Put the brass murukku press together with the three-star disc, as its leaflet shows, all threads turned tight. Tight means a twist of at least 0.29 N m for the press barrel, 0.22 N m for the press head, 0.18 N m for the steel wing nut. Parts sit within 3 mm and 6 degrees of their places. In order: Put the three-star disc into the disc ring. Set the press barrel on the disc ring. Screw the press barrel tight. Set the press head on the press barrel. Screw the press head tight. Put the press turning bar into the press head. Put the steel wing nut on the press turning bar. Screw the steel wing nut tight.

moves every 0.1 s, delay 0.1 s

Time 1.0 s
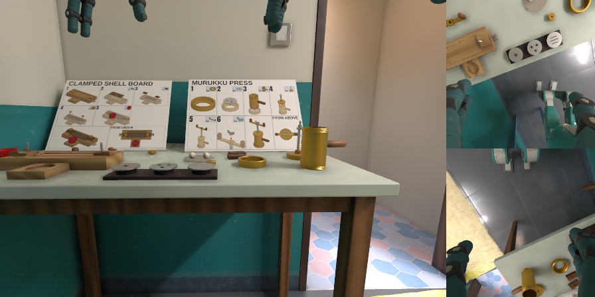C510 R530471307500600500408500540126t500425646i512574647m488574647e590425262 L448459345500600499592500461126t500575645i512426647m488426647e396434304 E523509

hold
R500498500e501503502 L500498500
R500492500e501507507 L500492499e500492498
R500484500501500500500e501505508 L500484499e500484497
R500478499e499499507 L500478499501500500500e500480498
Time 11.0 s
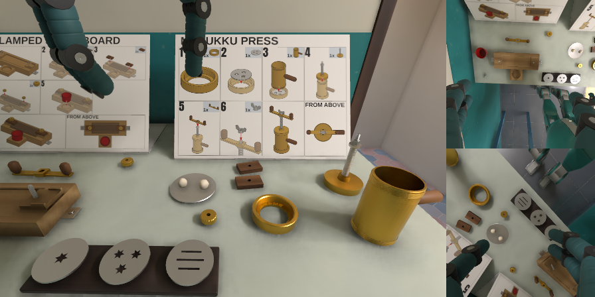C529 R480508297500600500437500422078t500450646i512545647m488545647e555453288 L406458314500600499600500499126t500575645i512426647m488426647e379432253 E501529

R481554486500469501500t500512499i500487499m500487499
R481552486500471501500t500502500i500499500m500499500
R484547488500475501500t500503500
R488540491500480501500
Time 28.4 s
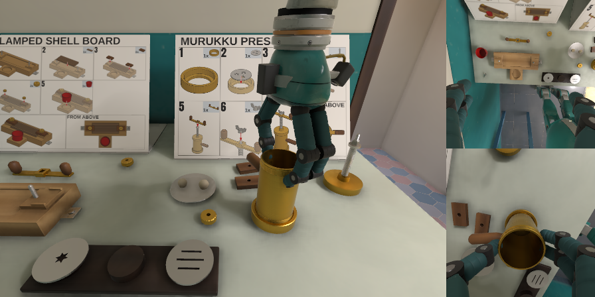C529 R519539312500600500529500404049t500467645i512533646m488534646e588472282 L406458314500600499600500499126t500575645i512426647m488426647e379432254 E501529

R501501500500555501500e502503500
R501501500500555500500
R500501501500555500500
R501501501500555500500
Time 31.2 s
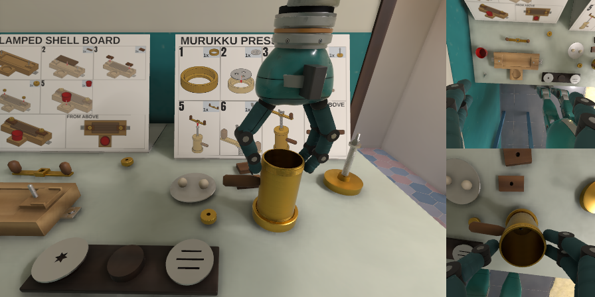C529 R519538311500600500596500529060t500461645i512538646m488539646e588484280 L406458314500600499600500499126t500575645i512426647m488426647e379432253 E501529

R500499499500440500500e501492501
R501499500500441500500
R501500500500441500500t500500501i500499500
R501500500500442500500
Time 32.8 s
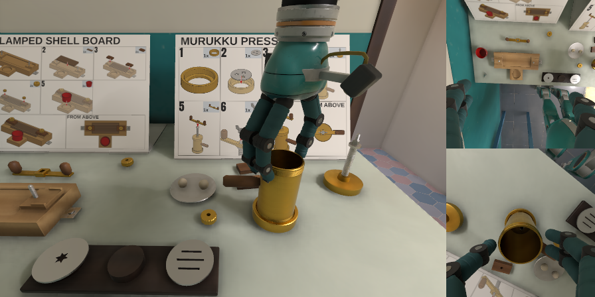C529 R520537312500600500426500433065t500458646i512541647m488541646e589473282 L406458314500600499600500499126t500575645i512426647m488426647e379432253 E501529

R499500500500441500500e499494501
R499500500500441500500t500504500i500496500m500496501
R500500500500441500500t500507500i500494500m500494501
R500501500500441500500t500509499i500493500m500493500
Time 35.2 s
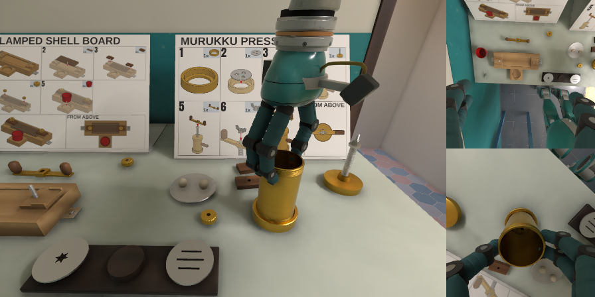C529 R520539312500600501416500445049t500467645i512534646m488532646e589475282 L406458314500600499600500499126t500575645i512426647m488426647e379432254 E501529

R500505497499561500500
R499505497499560500500e499505500
R499505497499560500500
R499505497499560500500
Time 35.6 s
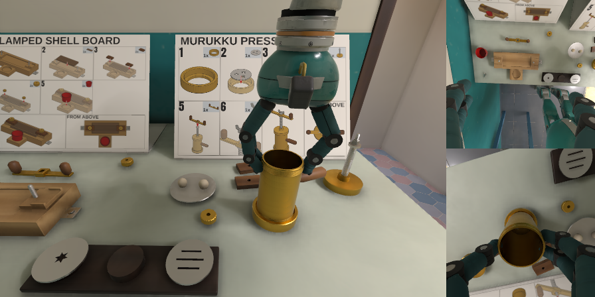C529 R520539312500600501405500532049t500467645i512534646m488532646e589477281 L406458314500600499600500499126t500575645i512426647m488426647e379432254 E501529

R498505498499560500500
R498505498499560500500
R498505498500561500500
R498505499500560500500t500522494i500483497m500484497
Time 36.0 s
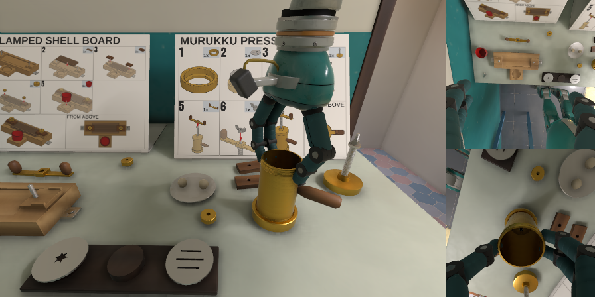C529 R520539312500600500465500594049t500467645i512534646m488532646e588480281 L406458314500600499600500499126t500575645i512426647m488426647e379432254 E501529

R498505499500560500500e498507499
R498505500500561500500
R498505500500560501500
R498505501500560501500
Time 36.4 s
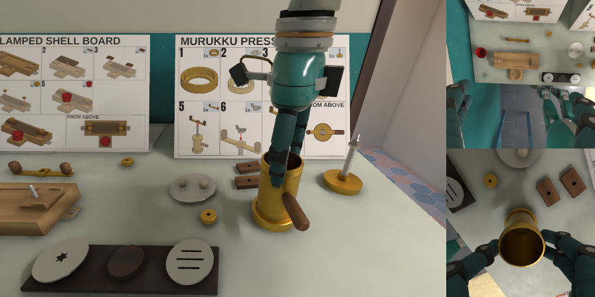C529 R520539311500600501552499586049t500467645i512534646m488533646e588483281 L406458314500600499600500499126t500575645i512426647m488426647e379432254 E501529

R498505501499561500500t500517496i500487498m500488498
R499505502499561500500t500506499i500495499m500496499e497509498
R499504502500557500500t500499500i500501500m500501500
R499502502500536500500t500498500i500502500m500502500
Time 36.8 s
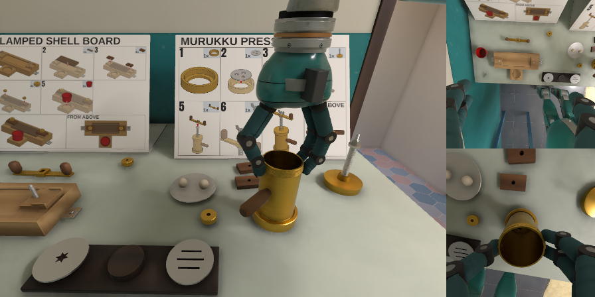C529 R519539311500600500599500514051t500466645i512534646m488533646e587487280 L406458314500600499600500499126t500575645i512426647m488426647e379432254 E501529

R500500501500509500500t500497500i500503500m500503500
R500497500500478500500t500496500i500504500m500503500
R500495499500454500500t500494500i500506500m500506500
R500495499500443500500i500504500
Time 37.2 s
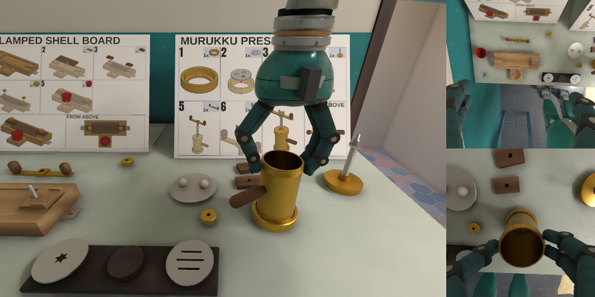C529 R519539311500600500598500519058t500462645i512538646m488537646e587488280 L406458314500600499600500499126t500575645i512426647m488426647e379432253 E501529

R500496500500441500500
R500498499500441500500m500501500e503489502
R501500499500441500500
R501500500499441500500
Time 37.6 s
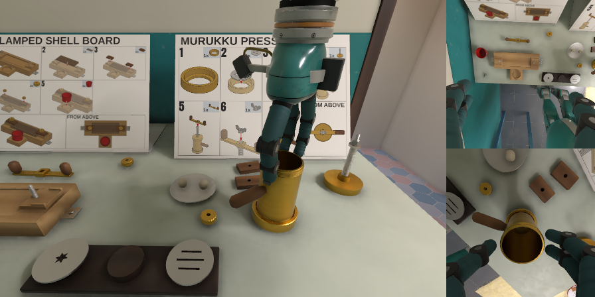C529 R519537311500600501547499588065t500459645i512541646m488541646e588483280 L406458314500600499600500499126t500575645i512426647m488426647e379432253 E501529

R500500500499441500500
R500500500500441500500
R501501500500441500500e502491501
R501501500500441500500
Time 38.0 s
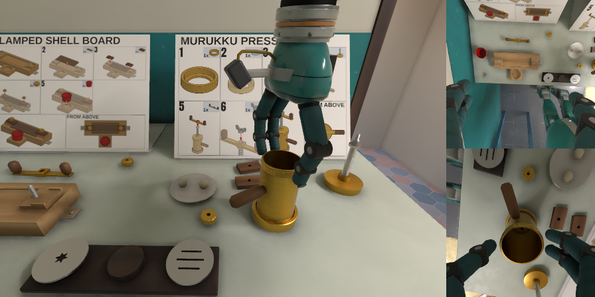C529 R519537311500600500461500592065t500458645i512541646m488541646e588481281 L406458314500600499600500499126t500575645i512426647m488426647e379432253 E501529

R501500501500441500500
R500500500500442500500
R500500500500441500500
R500501500499441500500
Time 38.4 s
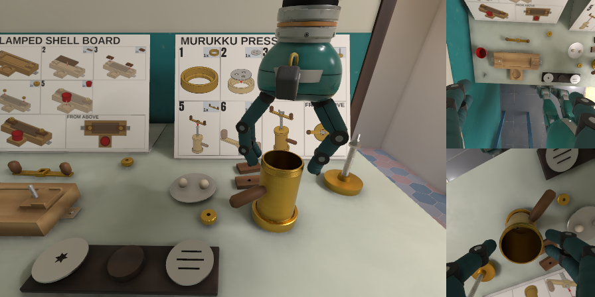C529 R520537311500600500404500527065t500458645i512541646m488541646e589478281 L406458314500600499600500499126t500575645i512426647m488426647e379432253 E501529

R500500501500441500500
R499500501500441500500e499492502
R500500501500441500500
R500500500500441500500
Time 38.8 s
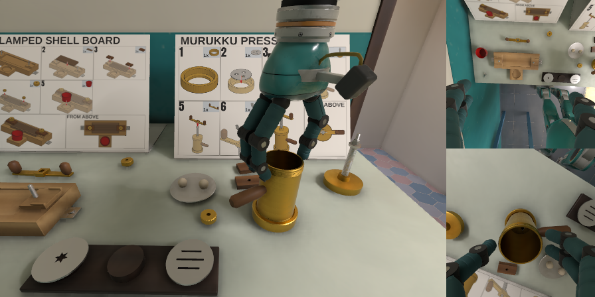C529 R519537312500600500419500442065t500458645i512541646m488541646e589475282 L406458314500600499600500499126t500575645i512426647m488426647e379432254 E501529

R500500500500441500500
R499500500500441500500
R499501500500441500500t500504500i500496500m500496500
R499501500500441500500t500505500i500490500m500489500e499494501
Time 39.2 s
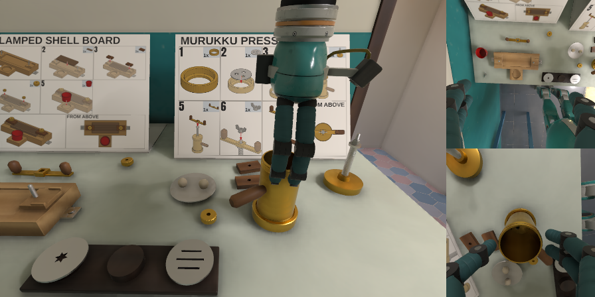C529 R519537312500600500495500400065t500458645i512541646m488541646e588474282 L406458314500600499600500499126t500575645i512426647m488426647e379432254 E501529

R500501500500442500500i500494500m500494500
R500502500500442500500t500505500i500495500m500495500
R500504500500445500500t500505500i500500501m500501500
R500505500500466501500t500501500
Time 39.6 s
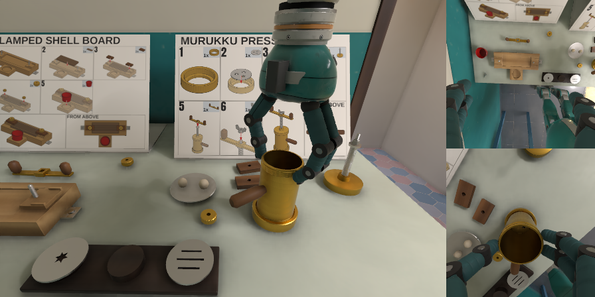C529 R519538312500600500574500433054t500464645i512535646m488534646e588472282 L406458314500600499600500499126t500575645i512426647m488426647e379432254 E501529

R500505500500488500500t500512498i500490498m500490498
R500503500500498500500t500524494i500478495m500480496
Rt500534488i500471491m500472493
Rt500531489i500473492m500475493
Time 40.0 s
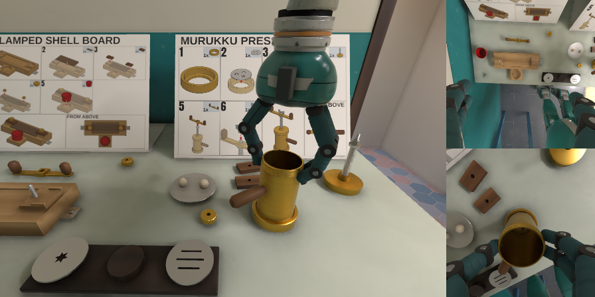C529 R519539312500600500586500450050t500466645i512534646m488533646e588473282 L406458314500600499600500499126t500575645i512426647m488426647e379432254 E501529

Rt500530490i500474493m500476494
R500501500500504500500t500526492i500477494m500479495
R500502500500525500500t500525493i500478495m500480496
R500502500500547500500t500523493i500479495m500481496e500501500
R500502500500558500500
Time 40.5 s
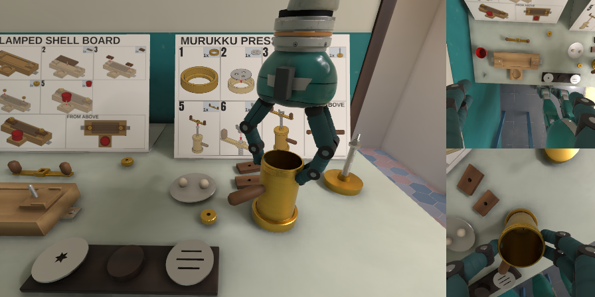C529 R519539312500600500578500437049t500467645i512533646m488532646e588473282 L406458314500600499600500499126t500575645i512426647m488426647e379432254 E501529

R501502500500560500500t500522494i500480496
R501502500500560500500m500482497
R501502499499560500500
R501502499499560500500
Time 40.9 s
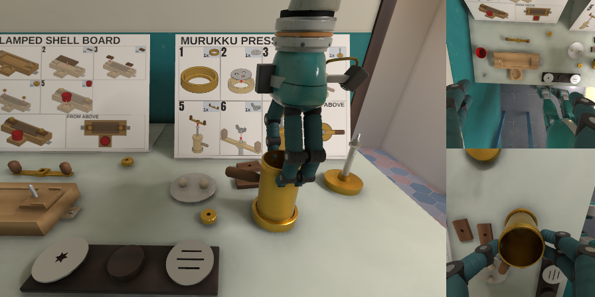C529 R519539312500600500501500400049t500466645i512533646m488532646e589475282 L406458314500600499600500499126t500575645i512426647m488426647e379432254 E501529

R501503499500560499500e500504499
R501503499500559499500
R501503499499560500500t500522494i500481495m500483496
R501503498499560500500i500482496
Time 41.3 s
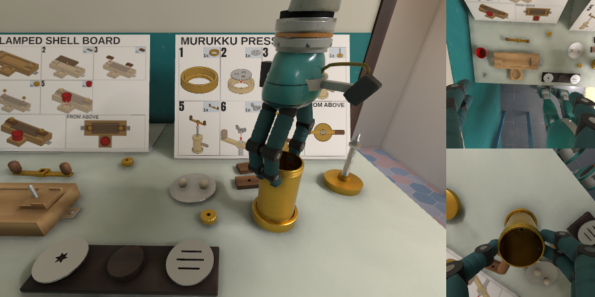C529 R519539312500600501423500437049t500466645i512533647m488532646e589477282 L406458314500600499600500499126t500575645i512426647m488426647e379432253 E501529

R500502498500560500500t500521495
R500503498500560500500e500505499
R500503498499560500500
R500502498499560500500
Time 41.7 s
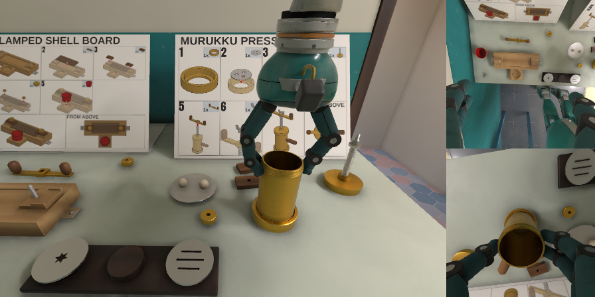C529 R520539312500600501402499521050t500466645i512533647m488532646e589479281 L406458314500600499600500499126t500575645i512426647m488426647e379432253 E501529

R499503498499559500500
R499503498499559500500
R499503498500560500500
R499503499500560500500e499507499
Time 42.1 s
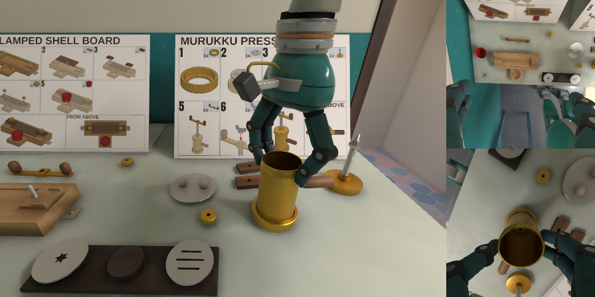C529 R520539311500600500456500590050t500466645i512533647m488532646e588483280 L406458314500600499600500499126t500575645i512426647m488426647e379432253 E501529

R499503499500560500500
R499503499500560500500
R499502500500559501500
R499503500500559501500
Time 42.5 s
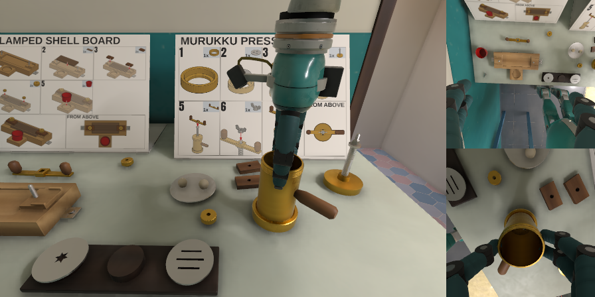C529 R520539311501600500543499590050t500466645i512533647m488532646e588486280 L406458314500600499600500499126t500575645i512426647m488426647e379432254 E501529

R499503500500559500500t500516497i500486498m500488498e497509498
R499503501500559500500t500505499i500495499m500496499
R499502501500556500500t500499500i500501500m500501500
R499500501500535500500t500498500i500502500m500502500
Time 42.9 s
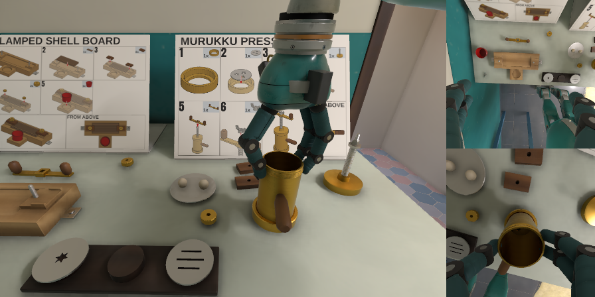C529 R519540311500600500597500524050t500466645i512534647m488533646e587490279 L406458314500600499600500499126t500575645i512426647m488426647e379432254 E501529

R499498500500509500500t500497500i500503500m500503500
R500496500500480500500t500496500i500504500m500504500
R500494500500458500500t500494500i500506500m500507500
R500495499500449500500i500504500m500505500
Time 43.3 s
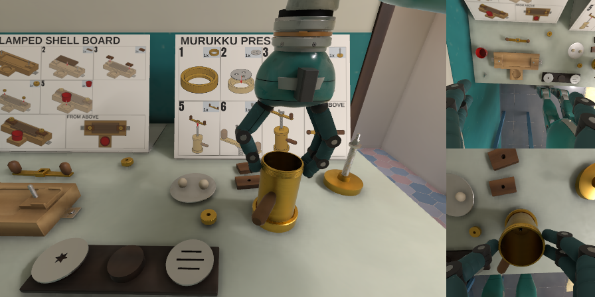C529 R519539311500600500600500507057t500462645i512537647m488536646e586491279 L406458314500600499600500499126t500575645i512426647m488426647e379432253 E501529

R500496499500446500500t500497500e503487503
R501498500500446500500e503487503
R501499500500447500500
R500500499499446500500
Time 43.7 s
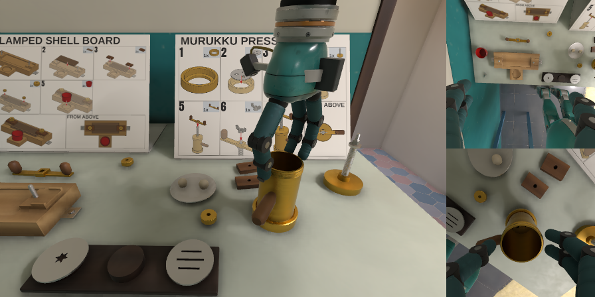C529 R519537311500600501565499576065t500458645i512541647m488541646e587486280 L406458314500600499600500499126t500575645i512426647m488426647e379432253 E501529

R501500500500446500500
R501500500500446500500
R500501500500446500500
R500501500500446500500
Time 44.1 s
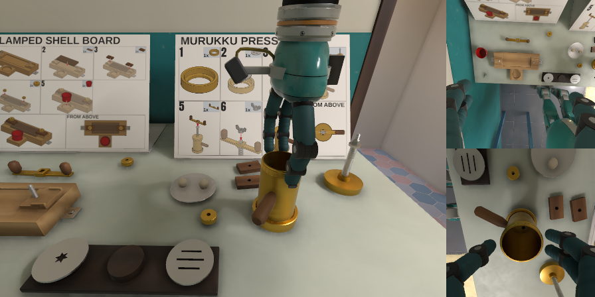C529 R520537311500600500489500599066t500458645i512541647m488541646e588483280 L406458314500600499600500499126t500575645i512426647m488426647e379432253 E501529

R501500500500447500500e501491501
R500500500500447500500
R500500501500446500500
R501501501500446500500
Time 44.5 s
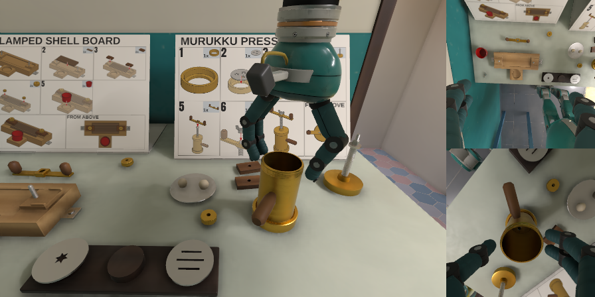C529 R519537311500600500420500560066t500458645i512541647m488541646e589480281 L406458314500600499600500499126t500575645i512426647m488426647e379432253 E501529

R501500501500447500500t500504500i500496500m500496500
R500500500500447500500t500512500i500488500m500488500
R499500500500447500500t500509500i500493500m500493500
R499502500500447500500t500502500i500498500m500498500e499494502
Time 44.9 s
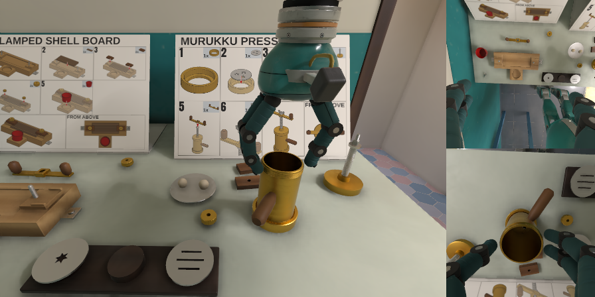C529 R520537311500600500402500482058t500462645i512537647m488537646e589478281 L406458314500600499600500499126t500575645i512426647m488426647e379432253 E501529

R500505500500450500500t500508499i500494499m500495500
R500506500500469500500t500521494i500484496m500484497
R500505500500489500500t500533489i500475493m500475494
R499504500t500534487i500474492m500473492
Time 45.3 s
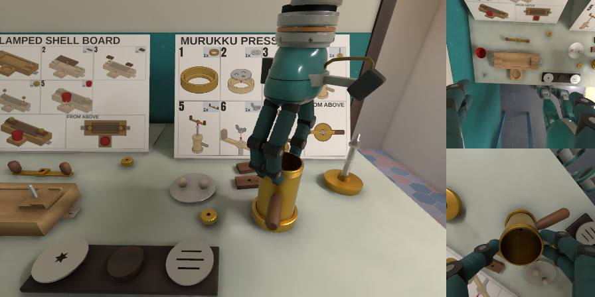C529 R520538311500600500433500426051t500465645i512533646m488534646e589477281 L406458314500600499600500499126t500575645i512426647m488426647e379432254 E501529

Rt500535487i500473492m500472492
hold
hold
R499504500500510500500
R499506500500528500500
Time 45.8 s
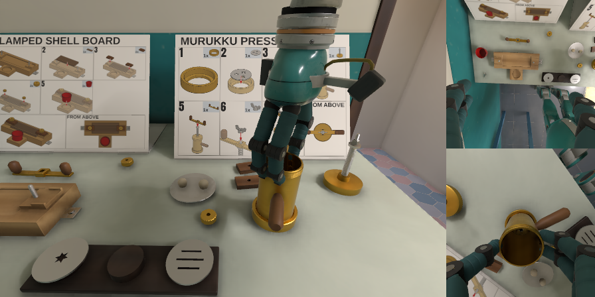C529 R520538312500600500435500424049t500467645i512532646m488533646e589477282 L406458314500600499600500499126t500575645i512426647m488426647e379432254 E501529

R499508500500541500500
R499508500500546500500
R500509500499546500500
R500509500499546500500
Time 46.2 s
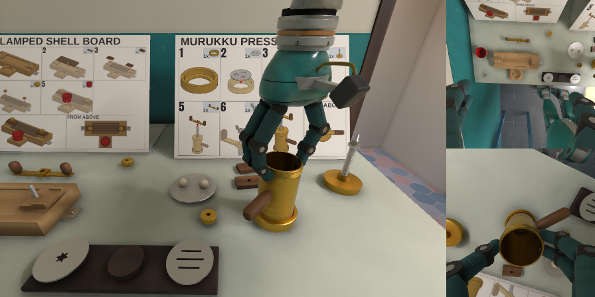C529 R520539312500600501406500467049t500467645i512532646m488533646e589479281 L406458314500600499600500499126t500575645i512426647m488426647e379432254 E501529

R500509500499546499500
R500509500500545499500
R500509500500543500500
R500509500499535500500
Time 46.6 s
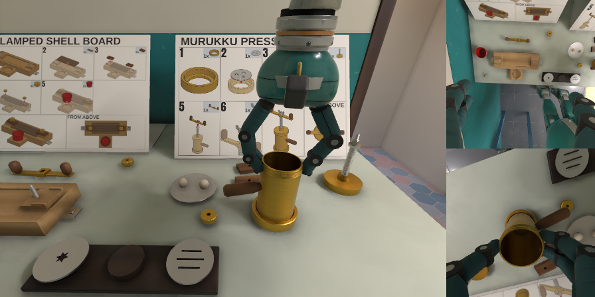C529 R519539311500600501406500533049t500467644i512532646m488533646e588482281 L406458314500600499600500499126t500575645i512426647m488426647e379432254 E501529

R501509500499525500500
R501509500499520500500
R501509500499520500500
R501509500500520499500
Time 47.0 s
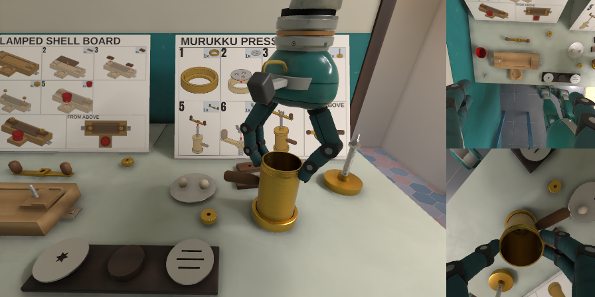C529 R519539311500600500427499568049t500467644i512532646m488533646e588483281 L406458314500600499600500499126t500575645i512426647m488426647e379432254 E501529

R501509500500520499500
R501509500499520500500
R501509500499520500500
R501509500499520500500
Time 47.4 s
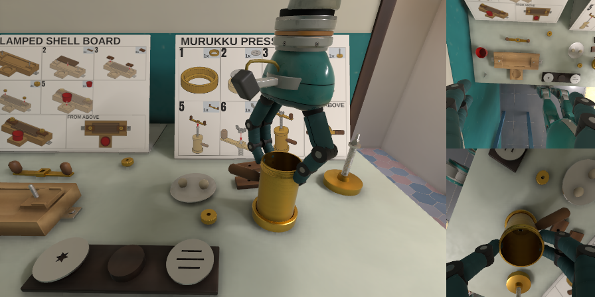C529 R519539311500600500449499586049t500467644i512532646m488533646e588485280 L406458314500600499600500499126t500575645i512426647m488426647e379432254 E501529

R501510500499520500500
R501510500500520500500
R501509499500520499500
R501509499499520499500
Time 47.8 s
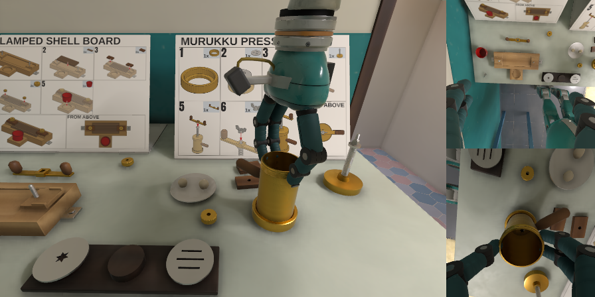C529 R519539311499600501475499597049t500467644i512532646m488533646e588486280 L406458314500600499600500499126t500575645i512426647m488426647e379432254 E501529

R501510499499520500500
R501510499499520500500
R501510499499520500500
R501510499499520500500
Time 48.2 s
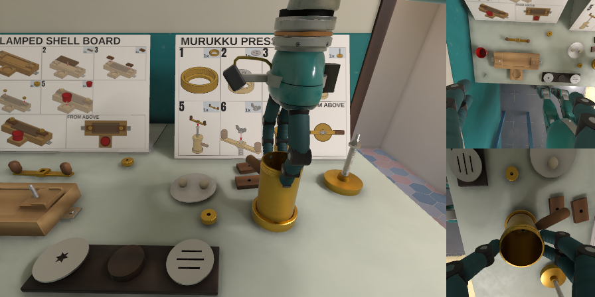C529 R519539311500600501504499600049t500467644i512532646m488534646e587488280 L406458314500600499600500499126t500575645i512426647m488426647e379432254 E501529

R501510499499519500500
R501510499499515499500
R502510499499511499500
R500500501500500500500
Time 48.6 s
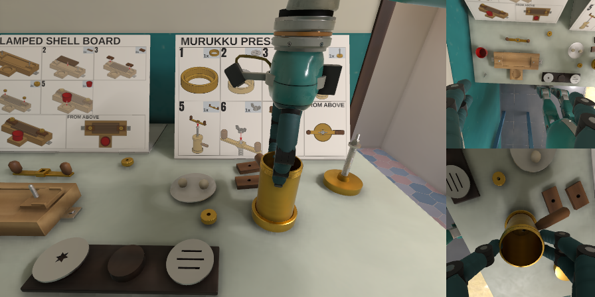C529 R519539311500600501527500596049t500467644i512532646m488534646e587489280 L406458314500600499600500499126t500575645i512426647m488426647e379432254 E501529

hold
hold
hold
hold
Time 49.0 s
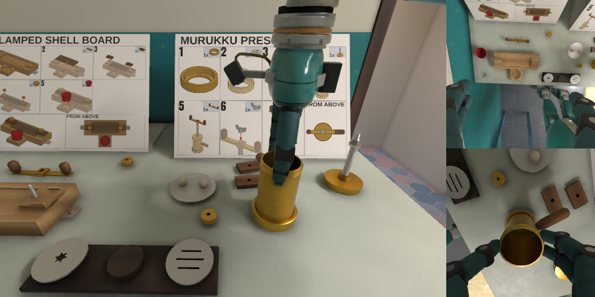C529 R519538311500600501527499596049t500467644i512532646m488534646e587489279 L406457314500600499600500499126t500575645i512426647m488426647e379432254 E501529

Rt500532488i500474493m500474493
Rt500516496i500487498m500487498
Rt500499500i500500501m500500501
Rt500498500i500501500m500501500
Rt500498500i500503500m500503500
R500502500t500498500i500504500m500504500
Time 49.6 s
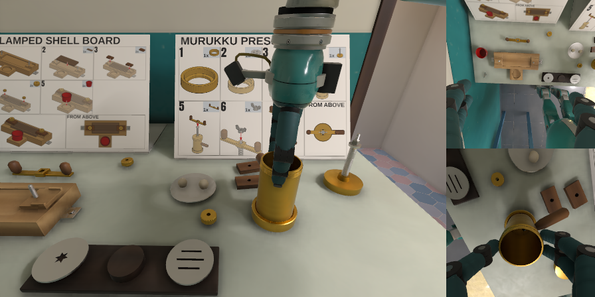C529 R519539312500600501527499596053t500464645i512534647m488535647e587489279 L406458314500600499600500499126t500575645i512426647m488426647e379432253 E501529

Rt500496500i500506500m500505500
Rt500495501m500503500
Ri500503500m500502500
Rt500498501
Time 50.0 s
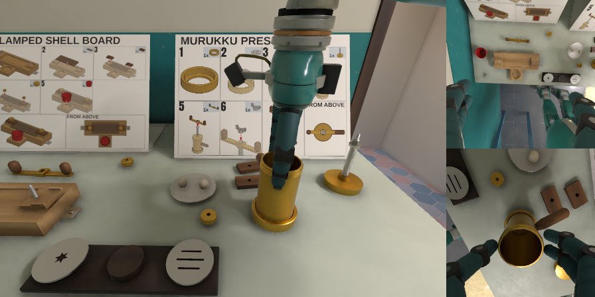C529 R519539312500600501527499596063t500459645i512539646m488539647e587489279 L406458314500600499600500499126t500575645i512426647m488426647e379432253 E501529

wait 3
R500495500
R500488500
R500482500
R500479499499500500500e500485504
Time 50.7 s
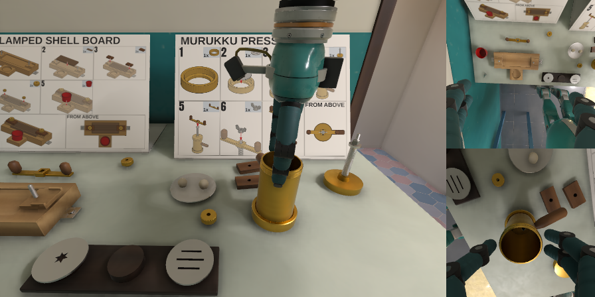C529 R519536312500600501527499596064t500459646i512540647m488540647e586488280 L406458314500600499600500499126t500575645i512426647m488426647e379432253 E501529

R502482501e502481504
R505489502t500501500i500499500m500499500e505484502
R514494506500499500500t500509500i500491500m500491500e510489499
R525495512500498500500t500512500i500488500m500488500
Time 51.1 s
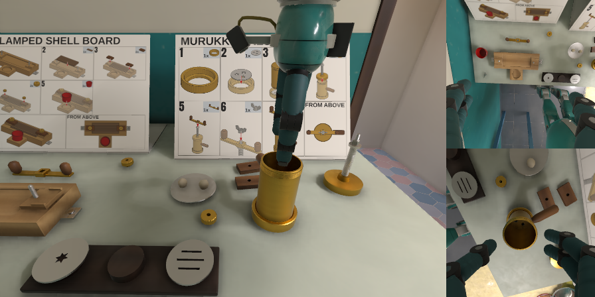C529 R520529312500600500527500596064t500459646i512540647m488540647e588481281 L406458314500600499600500499126t500575645i512426647m488426647e379432253 E501529

R535494517500497500500t500512500i500488500m500488500
R543494521500496500500t500512500i500489500m500488500
R548495523500496500500t500510498i500493499m500493499
R551495524500496500500t500504500i500497500m500497500
